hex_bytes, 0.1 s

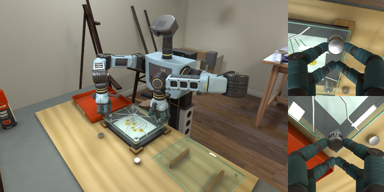R -224 525 797, 0 100 0, -6 0 -100, 21, tips 19 -20 130, 19 18 131, -19 5 126, -19 -6 127. L 64 524 718, 0 100 0, 77 0 -64, 22, tips 19 19 131, 19 -19 131, -19 -6 127, -19 5 127. Base. Camera 613, -1 47 88, 100 2 0

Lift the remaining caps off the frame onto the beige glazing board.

8018027A780480086EF118008008008008008008008008008008008007C77F078E800800800F0D800800800800800800800800800800800800800800800
